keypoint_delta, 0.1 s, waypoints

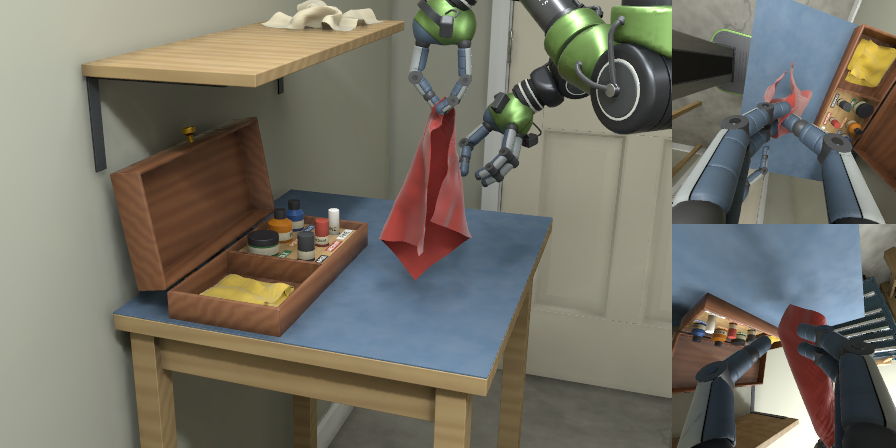R 235 392 1384, -54 74 -40, 61 1 -79, 28, tips 0 -23 146, 12 22 146, -12 22 147. L 153 246 1236, -2 100 -7, -98 -1 18, 0, tips 0 4 144, 12 -1 145, -12 -5 148. Base. Camera 559, 0 33 94, 100 0 0

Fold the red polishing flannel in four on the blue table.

R520537500483490521477489505t500500500i500500500m500500500 L502493516495497479495497477t500474483i500520488m500526485
